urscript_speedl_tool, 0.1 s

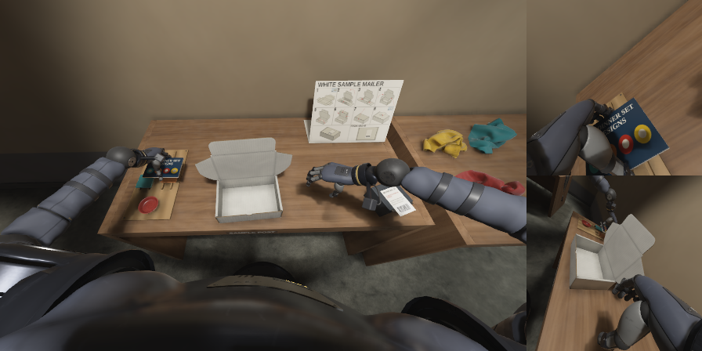R 203 548 296, -12 99 6, -86 -14 49, 72, tips 15 3 124, 21 90 126, 4 90 126, -12 92 121, -27 93 108. L -433 629 450, 0 100 1, 3 1 -100, 96, tips 15 15 122, 21 -105 124, 4 -103 125, -13 -103 122, -28 -100 105. Base. Head 8 57. Camera 720, 0 84 54, 100 0 0

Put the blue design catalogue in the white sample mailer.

speedl(in_tool([0.000, 0.000, 0.000, 0.00, 0.00, 0.00]), a=5) # right
rq_move(65) # right
set_thumb([0.000, 0.000, 0.000]) # right
set_index([0.000, 0.000, 0.000]) # right
set_middle([0.000, 0.000, 0.000]) # right
set_ring([0.000, 0.000, 0.000]) # right
set_little([0.000, 0.000, 0.000]) # right
speedl(in_tool([0.117, 0.211, -0.025, 0.00, 0.00, 0.00]), a=5) # left
rq_move(20) # left
set_thumb([0.005, -0.032, 0.005]) # left
set_index([0.000, 0.015, 0.005]) # left
set_middle([0.000, 0.000, 0.000]) # left
set_ring([0.000, 0.000, 0.000]) # left
set_little([0.000, 0.000, 0.000]) # left
set_base([0.000, 0.000, 0.00])
set_head([0.00, 0.00])
